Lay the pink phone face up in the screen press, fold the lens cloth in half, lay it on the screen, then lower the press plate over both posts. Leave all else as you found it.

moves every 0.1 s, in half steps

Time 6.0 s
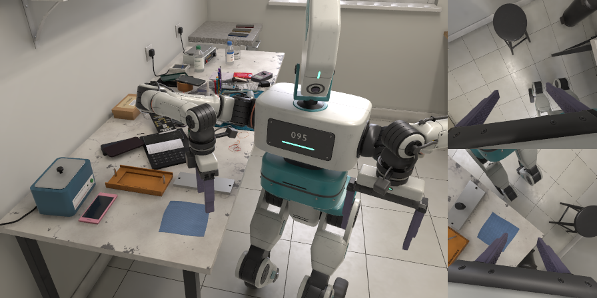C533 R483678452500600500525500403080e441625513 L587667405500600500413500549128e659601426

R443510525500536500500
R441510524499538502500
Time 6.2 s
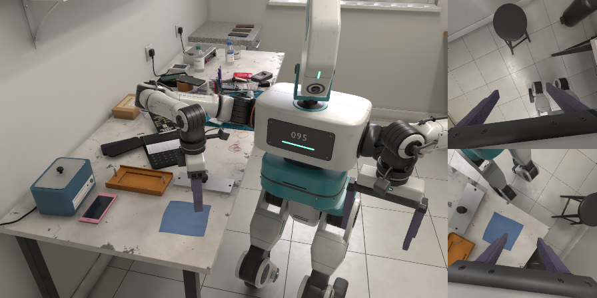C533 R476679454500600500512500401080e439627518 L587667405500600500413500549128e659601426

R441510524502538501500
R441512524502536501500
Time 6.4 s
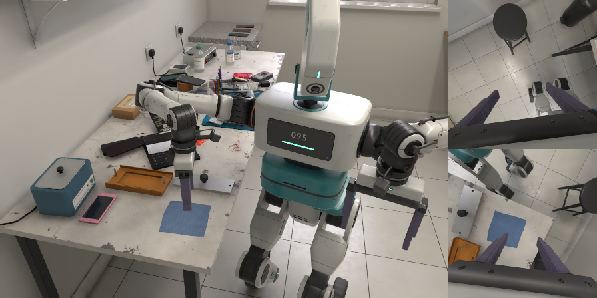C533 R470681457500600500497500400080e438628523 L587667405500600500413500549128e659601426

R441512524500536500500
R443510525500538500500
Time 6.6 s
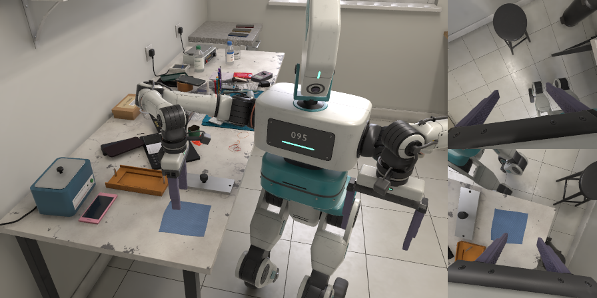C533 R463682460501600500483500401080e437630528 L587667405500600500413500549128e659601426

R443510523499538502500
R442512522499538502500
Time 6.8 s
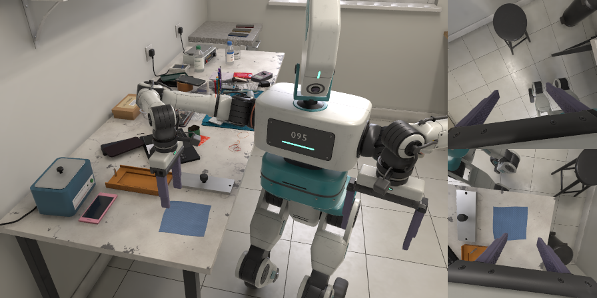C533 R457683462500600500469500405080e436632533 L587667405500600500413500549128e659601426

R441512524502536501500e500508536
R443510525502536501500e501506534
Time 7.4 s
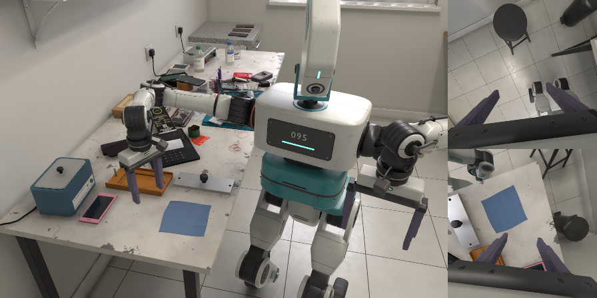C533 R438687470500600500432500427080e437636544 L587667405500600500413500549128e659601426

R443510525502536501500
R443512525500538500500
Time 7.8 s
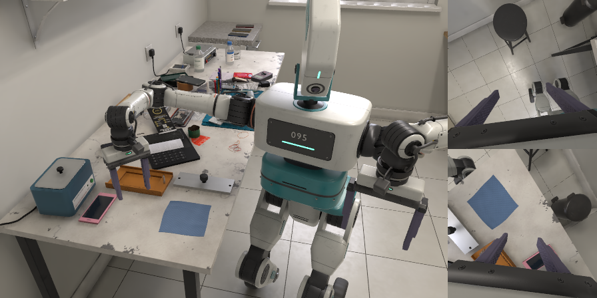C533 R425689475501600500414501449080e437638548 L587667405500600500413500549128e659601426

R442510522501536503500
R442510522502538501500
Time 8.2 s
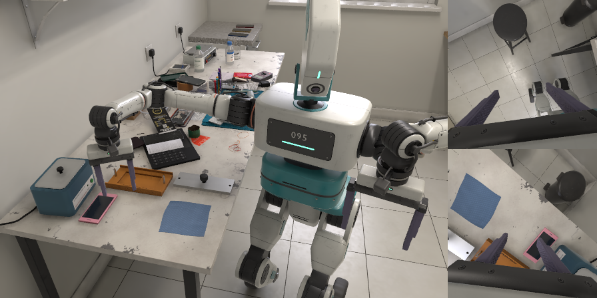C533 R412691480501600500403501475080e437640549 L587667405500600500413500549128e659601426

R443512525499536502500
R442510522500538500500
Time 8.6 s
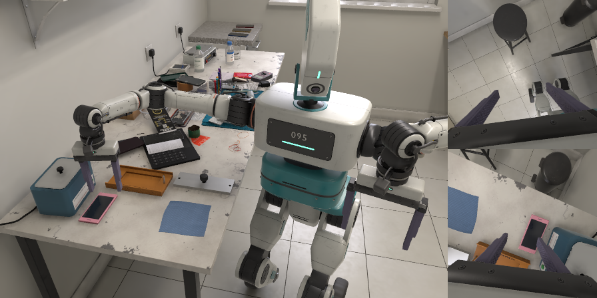C533 R399694486501600500400501504080e437640549 L587667405500600500413500549128e659601426

R447532520501534503500
R466544514501522503500
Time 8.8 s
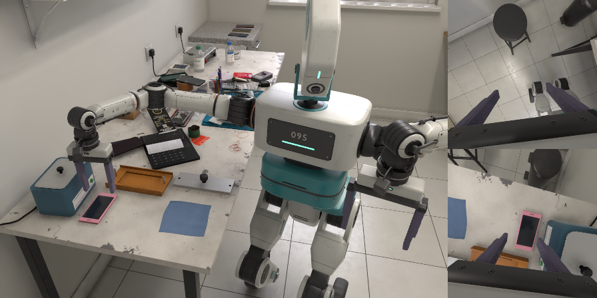C533 R393698488500600500401500517080e437640548 L587667405500600500413500549128e659601426

R486550506499508502500
R496532503500502500500
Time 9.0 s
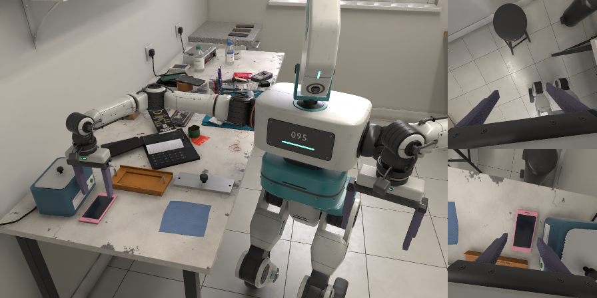C533 R392703489500600500402500521080e437641548 L587667405500600500413500549128e659601426

hold
hold
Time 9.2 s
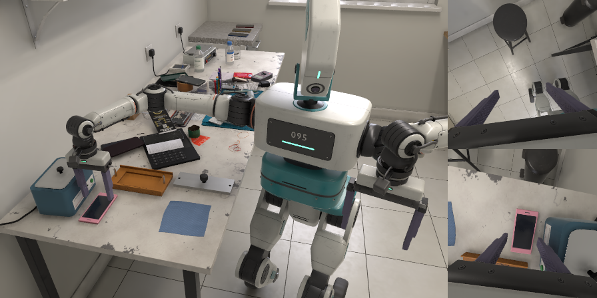C533 R391704489500600500402500521080e437642548 L587667405500600500413500549128e659601426

R500500500
hold
hold
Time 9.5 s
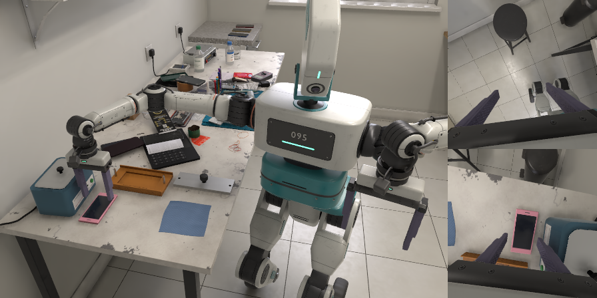C533 R391704489500600500402500521080e437642548 L587667405500600500413500549128e659601426

hold
R496522494
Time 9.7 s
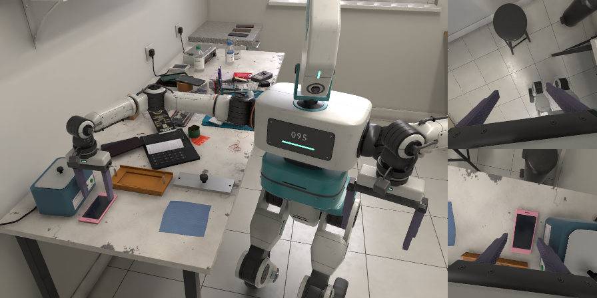C533 R391705489500600500402500521080e437642548 L587667405500600500413500549128e659601426

R492546489499500502500
R491552491
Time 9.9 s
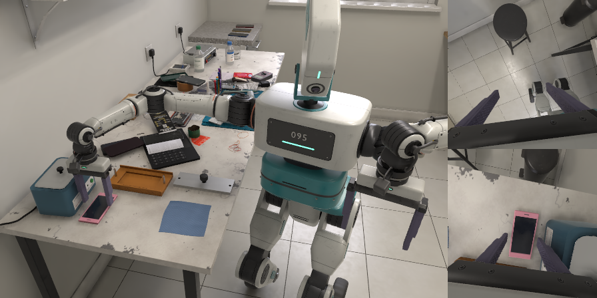C533 R390711487500600500402500521080e436643547 L587667405500600500413500549128e659601426

R496542495
R499524497
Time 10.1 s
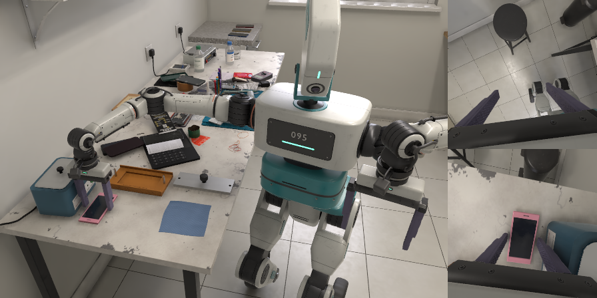C533 R390715487500600500402500521080e436644546 L587667405500600500413500549128e659601426

hold
hold
R500500500500500500476
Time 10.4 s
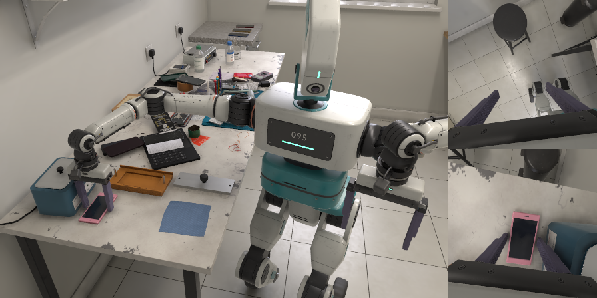C533 R390715487499600500402499521080e436644546 L587667405500600500413500549128e659601426

hold
hold
hold
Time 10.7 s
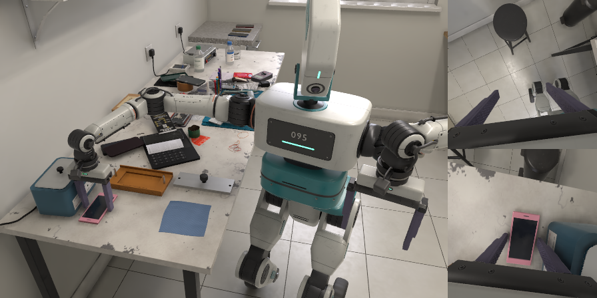C533 R390715487500600500402500521072e436644546 L587667405500600500413500549128e659601426

hold
hold
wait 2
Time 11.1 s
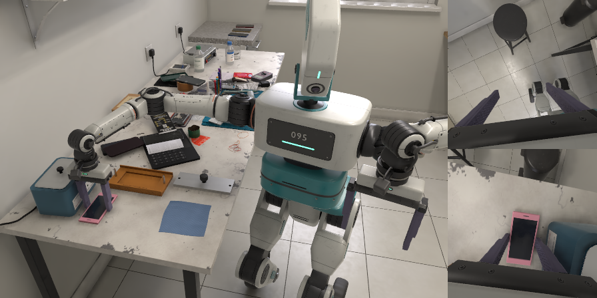C533 R390715487500600500402500521071e436644546 L587667405500600500413500549128e659601426

R500464500
R502430501500502500500
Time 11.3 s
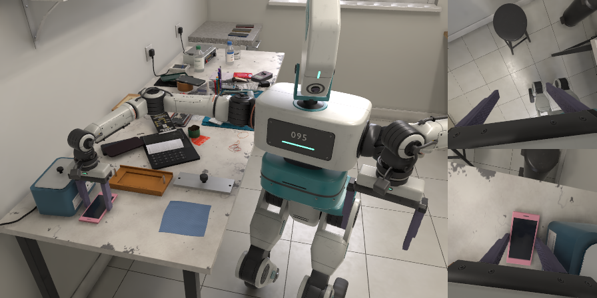C533 R390713487500600500402500521071e436643546 L586667405500600500413500549128e659601426

R507412508500510500500
R513418518500520500500
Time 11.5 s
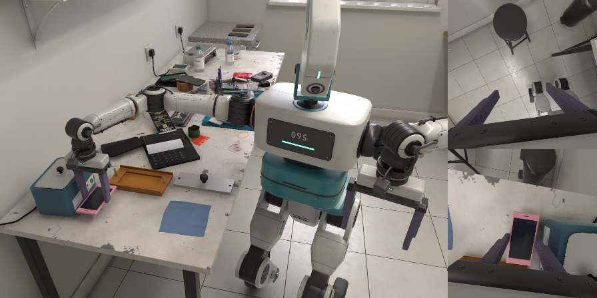C533 R391703488499600500403499524071e437642547 L587667405500600500413500549128e659601426

R519448525500530500500
R522480527501536498500
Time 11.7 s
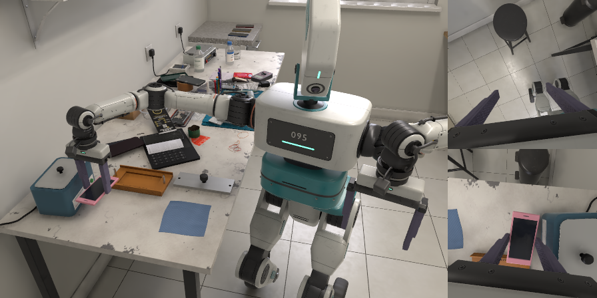C533 R393697490499600500406499535071e437641550 L587667405500600500413500549128e659601426

R523498530501538498500
R523500530500538500500
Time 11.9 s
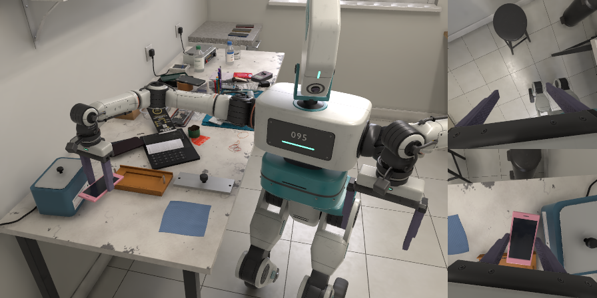C533 R395696494500600500412500548071e438642554 L587667405500600500413500549128e659601426

R523500530500538500500
R526498529499538497500
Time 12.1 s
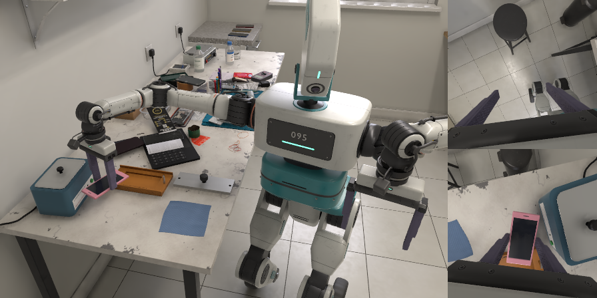C533 R398696497499600500420499560071e439643558 L587667405500600500413500549128e659601426

R526498529499538497500
R523500530500538500500
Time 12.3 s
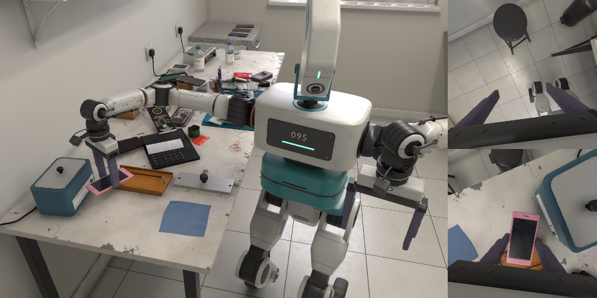C533 R400696500500600500430500571071e441644562 L587667405500600500413500549128e659601426

R523500530500538500500
R523500530501538498500
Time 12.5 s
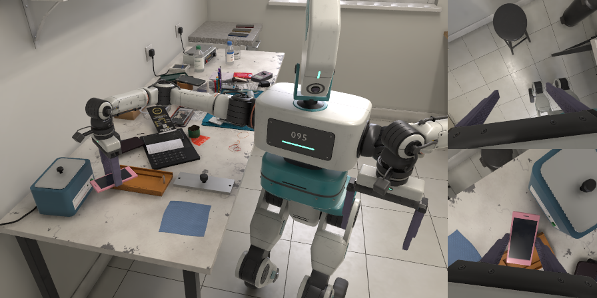C533 R403696503499600499441500581071e442645566 L587667405500600500413500549128e659601426

R523498530501538498500
R523498530500538500500
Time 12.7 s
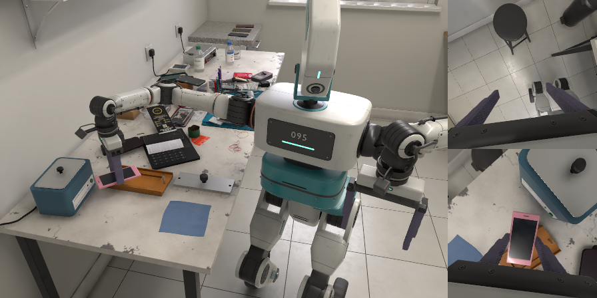C533 R405696507500600500453500588071e444646569 L587667405500600500413500549128e659601426

R525500531500538500500e519516530
R525500531501538498500e518518527
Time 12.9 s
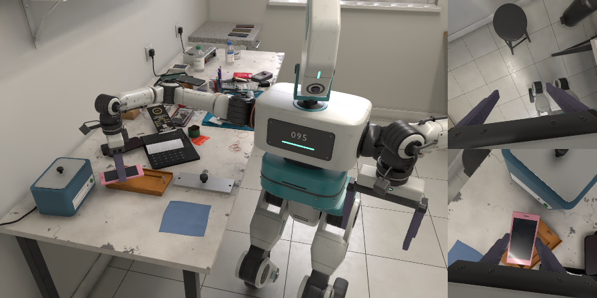C533 R408697510499600500467500594071e446648573 L587667405500600500413500549128e659602426

R523498530501538498500e520518523
R524498528500538500500
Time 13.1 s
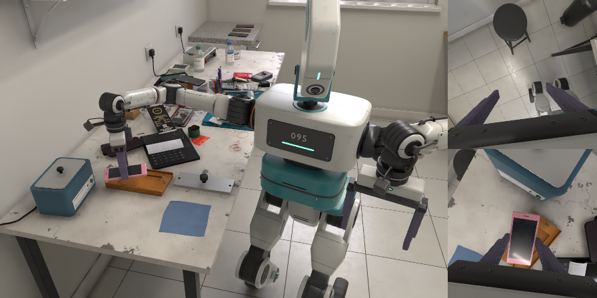C533 R411696513500600500481500598071e448650575 L587667405500600500413500549128e659602426

R524500528500538500500
R523500530501538498500
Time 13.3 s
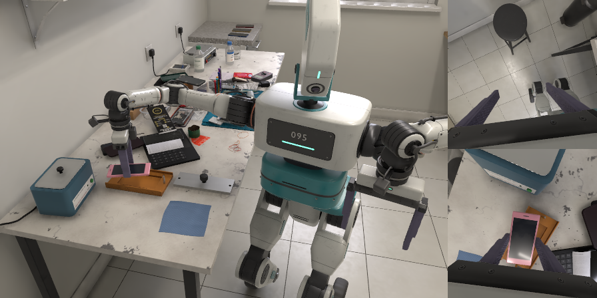C533 R413696516499600500496500600071e450652578 L587667405500600500413500549128e659601426

R523498530501538498500
R524502528500536500500
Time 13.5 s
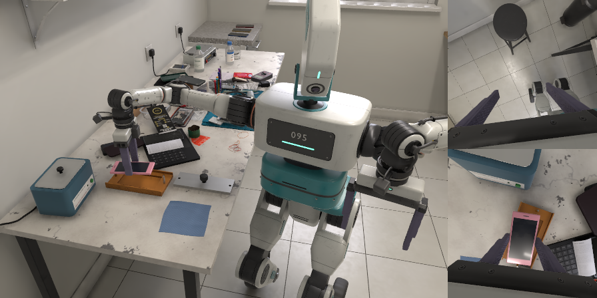C533 R416696520500600500510500599071e452653581 L587667405500600500413500549128e659601426

R517514520500528500500
R509524513501516498500
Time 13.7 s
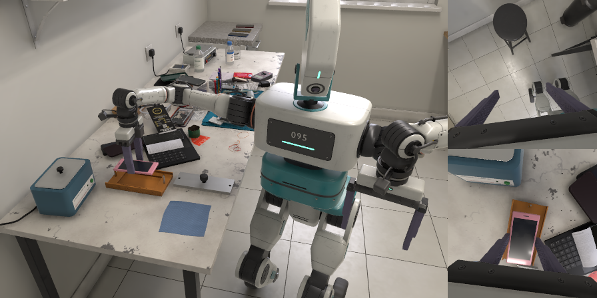C533 R418698522500600500522501598071e455654584 L587667405500600500413500549128e659601426

R504522506501508498500
R501514503500502500500
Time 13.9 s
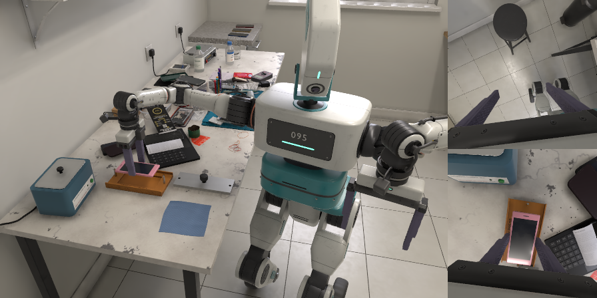C533 R418701523500600500525500597071e455654585 L587667405500600500413500549128e659601426

hold
hold
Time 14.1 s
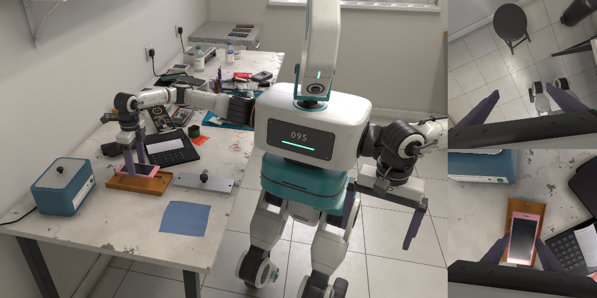C533 R418701523500600500525500597071e456655585 L587667405500600500413500549128e659601426

hold
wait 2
R503518499
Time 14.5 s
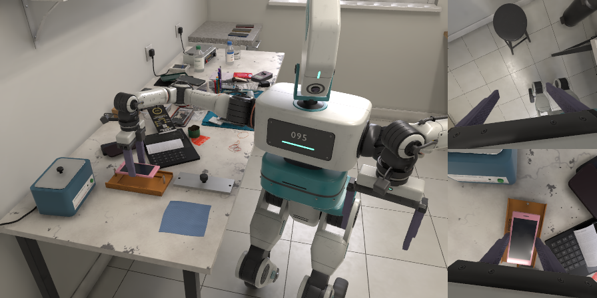C533 R418702523500600500525500597071e456654585 L587667405500600500413500549128e659601426

R503536499
R502542501
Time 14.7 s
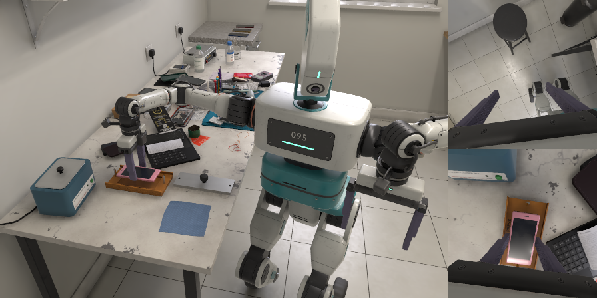C533 R419706523500600500525500597071e456655586 L587667405500600500413500549128e659601426

R500536500
R500526500
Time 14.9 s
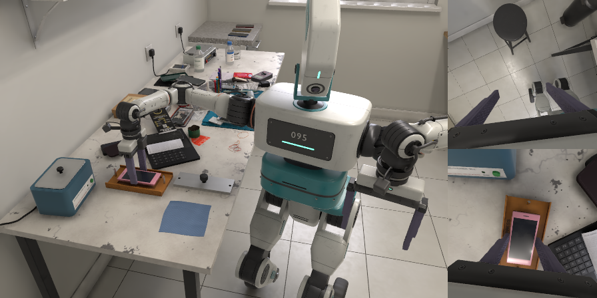C533 R419710523500600500524500597071e457654586 L587667405500600500413500549128e659601426

R500518500
R500512500
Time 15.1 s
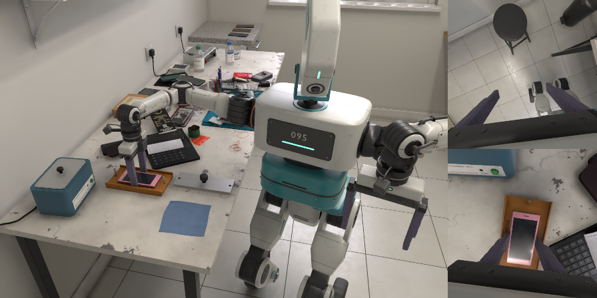C533 R419712523500600500525500597071e457654587 L587667405500600500413500549128e659601426

R500508500
hold
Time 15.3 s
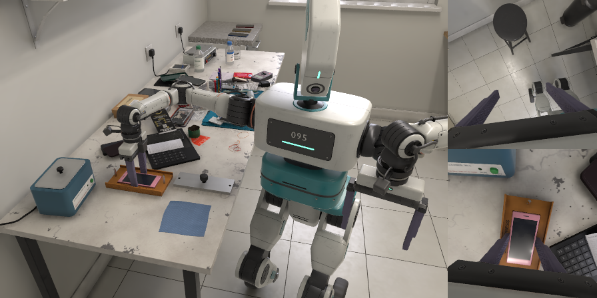C533 R419713523500600500525500597071e457654587 L587667405500600500413500549128e659601426

hold
hold
R500500500500500500510
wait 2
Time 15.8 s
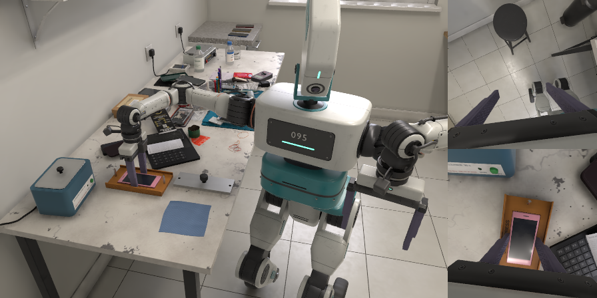C533 R419713523500600500525500597071e457654587 L587667405500600500413500549128e659601426

hold
hold
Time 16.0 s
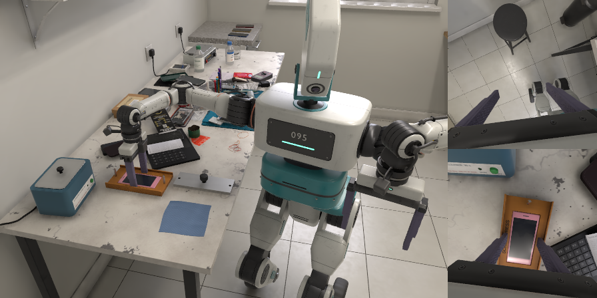C533 R418713523500600500525500597081e457654587 L587667405500600500413500549128e659601426

hold
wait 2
R500482500
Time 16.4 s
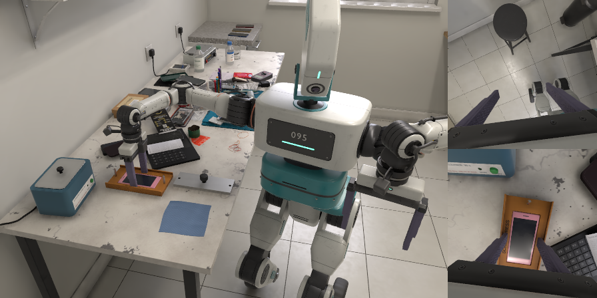C533 R419713523500600500525500597081e457654587 L587667405500600500413500549128e659601426

R500450500
R505422489
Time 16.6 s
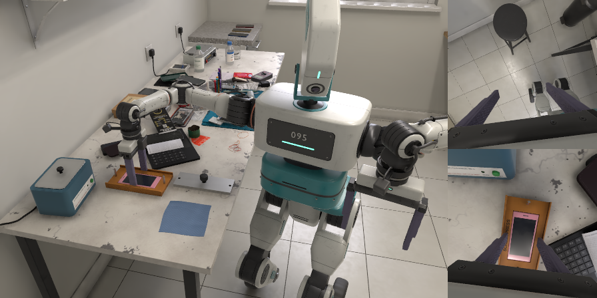C533 R419708523500600500524500597081e457654586 L587667405500600500413500549128e659601426

R512410472500498500500
R521418450500494500500
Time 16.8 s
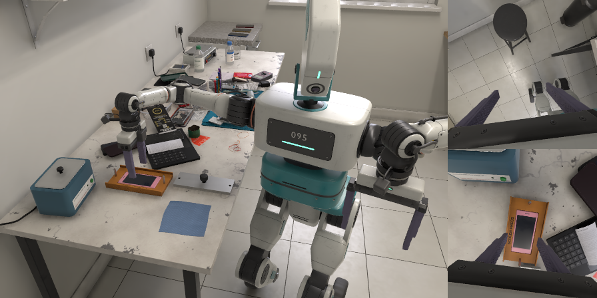C533 R420698520500600499524501597081e454653584 L587667405500600500413500549128e659601426

R533440427501492498500
R541460411501492498500
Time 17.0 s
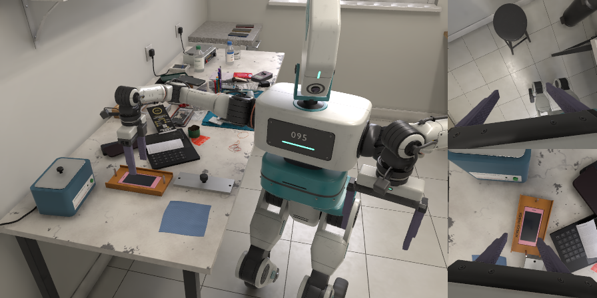C533 R423691512500600499521500598081e450650578 L587667405500600500413500549128e659601426

R543474403500492500500
R544480401500490500500
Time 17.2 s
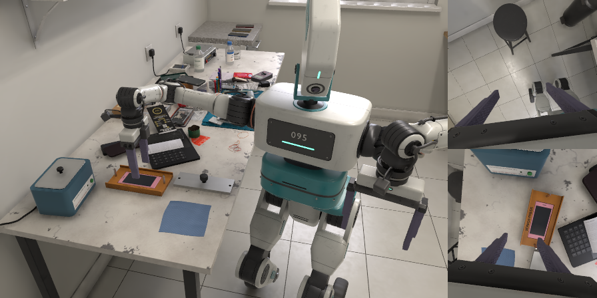C533 R428688502500600500518500598081e445646570 L587667405500600500413500549128e659601426

R544480401500490500500
R543478403498490499500
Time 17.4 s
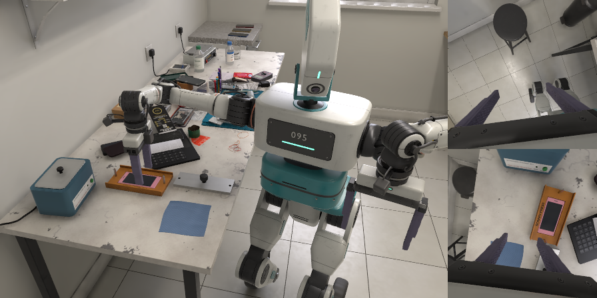C533 R433686491500600500514500599081e441643561 L587667405500600500413500549128e659601426

R543480403498490499500e476462414
R537482413498492499500
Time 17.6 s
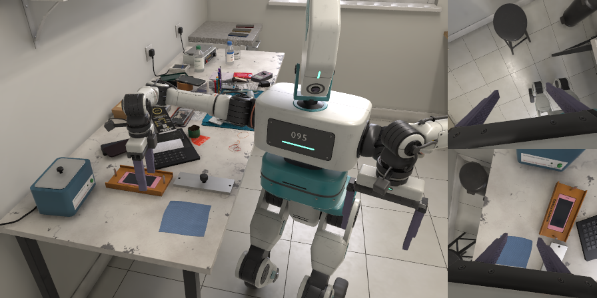C533 R437683480500600500510500599081e438639552 L587667405500600500413500549128e659601426

R530484432500494500500
R520492456
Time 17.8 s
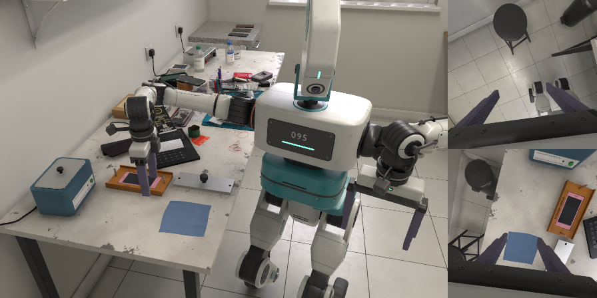C533 R441681473500600501508499600081e437636544 L587667405500600500413500549128e659601426

R507498481498498499500
R502500496
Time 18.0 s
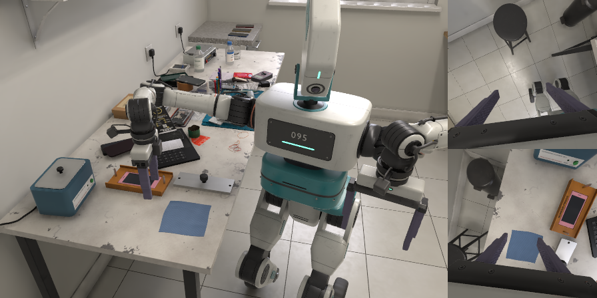C533 R442681470500600501507499600081e436635542 L587667405500600500413500549128e659601426

hold
hold
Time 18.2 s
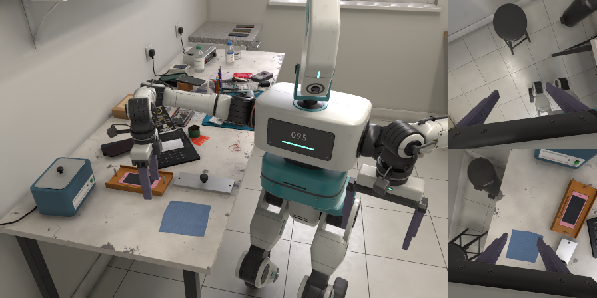C533 R442681470500600500507500600081e436635542 L587667405500600500413500549128e659601426

B496500496
B484500484
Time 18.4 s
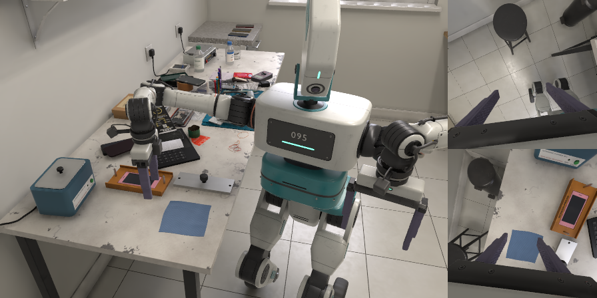C533 R442681471500600500508500600081e437635543 L586667405500600500413500549128e659601426

B469501469
R499496506 L500498504 B455502455
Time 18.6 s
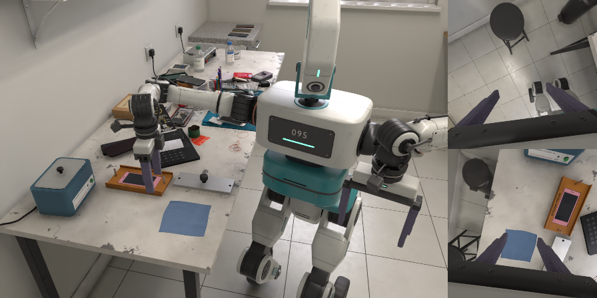C533 R443681482500600500512500599081e441635554 L585667410500600501415500553128e658601427

B448502448
R501498503 L499498502 B447502447
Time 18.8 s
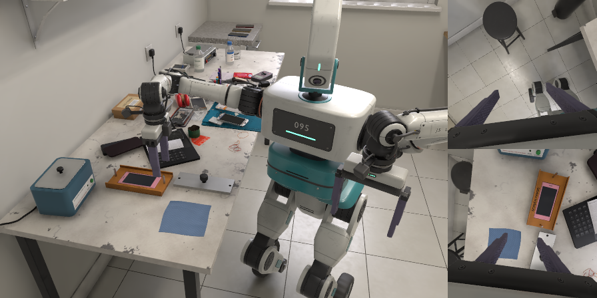C533 R447681502500600500520500598081e451635574 L582667419500600500420500560128e656601430

B453502453
B465502463
